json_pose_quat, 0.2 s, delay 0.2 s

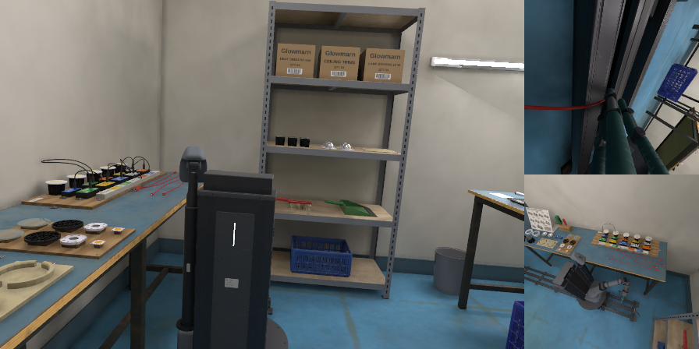R 450 68 53, -9 -71 -69, 82 -45 36, 23. Base. Camera -1319 -147 1124, 99 6 -16, 7 -100 6
{"arm": {"position": [0.450, 0.068, 0.053], "rotation": [0.325, 0.824, 0.408, -0.218], "gripper": 0.023}, "base": [0.000, 0.000, 0.000]}

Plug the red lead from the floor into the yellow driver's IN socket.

{"arm": {"position": [0.451, 0.069, 0.052], "rotation": [0.327, 0.825, 0.407, -0.215], "gripper": 0.000}}
